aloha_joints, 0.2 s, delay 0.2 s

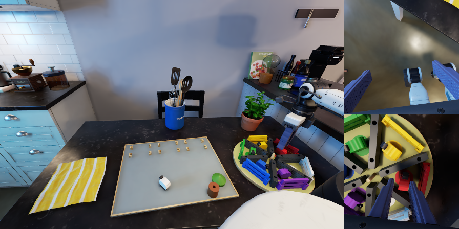R joints 96 114 -95 72 -93 90 -32, 151 -749 84, 0 0 -100, -18 -98 0, 31. L joints 105 48 -88 114 104 -98 67, 396 194 200, 0 0 -100, 0 -100 0, 128. Torso joints 302. Base. Head -42 31. Camera 137 -60 525, 64 -57 -51, -67 -74 0
[1.824, 0.846, -1.530, 1.998, 1.822, -1.709, 1.173, 1.00, 1.683, 1.995, -1.656, 1.253, -1.618, 1.568, -0.560, 0.24, 0.302, 0.000, 0.000, 0.000, -0.734, 0.540]

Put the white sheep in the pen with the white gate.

[1.821, 0.847, -1.532, 2.000, 1.818, -1.705, 1.173, 1.00, 1.695, 2.045, -1.604, 1.590, -1.627, 1.652, -0.304, 0.30, 0.304, 0.000, 0.000, 0.000, -0.734, 0.540]
